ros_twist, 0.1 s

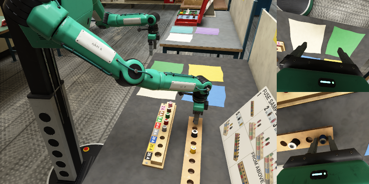R 681 -36 844, 0 1 -100, 15 99 1, 37. L 428 458 1022, 1 0 -100, 16 99 0, 110. Base. Camera 501 -901 1555, -11 84 -54, 99 12 -3

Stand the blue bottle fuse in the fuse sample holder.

right_twist: {linear: {x: 0.008, y: 0.001, z: -0.005}, angular: {x: 0.00, y: 0.00, z: 0.00}}
right_gripper: {position: 0.032}
left_twist: {linear: {x: 0.000, y: 0.000, z: 0.000}, angular: {x: 0.00, y: 0.00, z: 0.00}}
left_gripper: {position: 0.110}
cmd_vel: {linear: {x: 0.000, y: 0.000}, angular: {z: 0.00}}
